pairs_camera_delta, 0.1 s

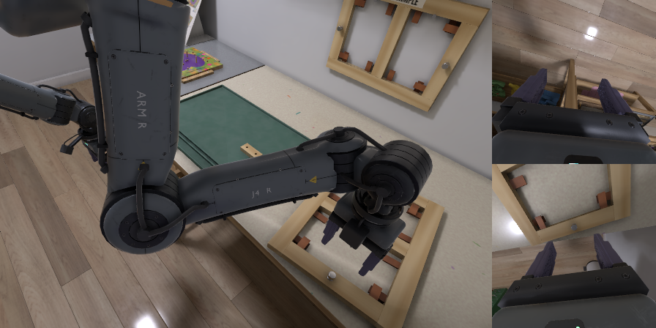R 186 160 516, -6 71 70, 68 54 -50, 70. L -487 2 966, -6 72 69, -75 -49 45, 94. Base. Camera 1395, 6 -72 -69

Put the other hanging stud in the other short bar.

done
